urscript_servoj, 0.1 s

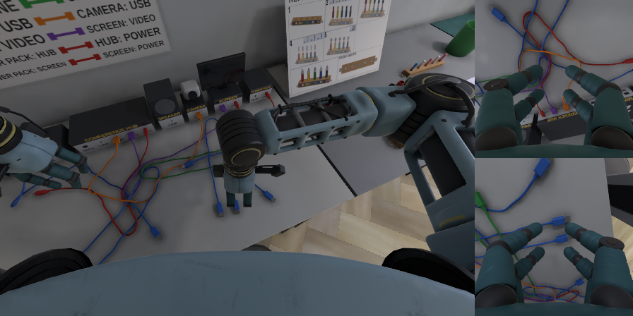R joints 83 21 -93 125 82 -89 -75, 287 -4 111, 0 0 -100, -100 1 0, 27, tips 19 -21 131, 19 21 131, -19 21 131, -19 -21 131. L joints 73 109 -66 139 -81 91 122, 288 368 191, 0 0 -100, 0 100 0, 27, tips 18 22 131, 19 -21 131, -19 -21 131, -19 21 131. Torso joints 664. Base. Head 0 60. Camera 119 1 567, 50 0 -87, 0 -100 0
servoj([1.4569, 0.3582, -1.6260, 2.1783, 1.4303, -1.5541, -1.3103]) # right
rq_move(194) # right
set_thumb([0.019, -0.021, 0.131]) # right
set_index([0.019, 0.021, 0.131]) # right
set_middle([-0.019, 0.021, 0.131]) # right
set_ring([-0.019, -0.021, 0.131]) # right
servoj([1.2776, 1.8965, -1.1559, 2.4307, -1.4068, 1.5895, 2.1250]) # left
rq_move(194) # left
set_thumb([0.018, 0.022, 0.131]) # left
set_index([0.019, -0.021, 0.131]) # left
set_middle([-0.019, -0.021, 0.131]) # left
set_ring([-0.019, 0.021, 0.131]) # left
set_torso([0.664])
set_base([0.000, 0.000, 0.0000])
set_head([-0.0010, 1.0490])

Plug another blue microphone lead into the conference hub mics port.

servoj([1.4582, 0.3548, -1.6247, 2.1769, 1.4325, -1.5564, -1.3083]) # right
rq_move(193) # right
set_thumb([0.019, -0.022, 0.132]) # right
set_index([0.019, 0.022, 0.131]) # right
set_middle([-0.019, 0.021, 0.132]) # right
servoj([1.2774, 1.9007, -1.1583, 2.4289, -1.4067, 1.5865, 2.1192]) # left
set_middle([-0.019, -0.022, 0.131]) # left
set_ring([-0.019, 0.022, 0.131]) # left
set_base([0.000, 0.005, 0.0311])
set_head([-0.0009, 1.0471])
